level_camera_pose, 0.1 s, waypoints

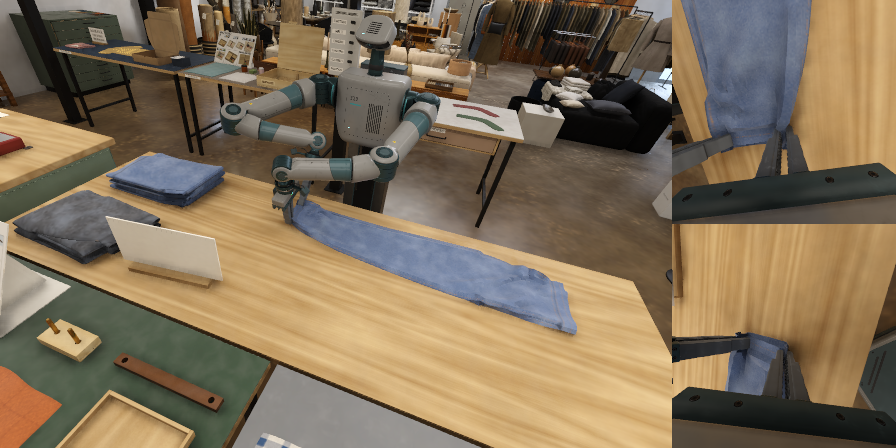R -83 767 1133, -19 87 -45, 29 48 83, 5. L -123 777 1024, 5 98 21, -35 21 -91, 9. Base. Camera 1617, 5 61 79, 100 -8 0
R479692533481587455529548583005 L469694506505598521465521409009 B500500500

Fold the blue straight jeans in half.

R482683533467588467522541588005 L472685506492594535461529413006
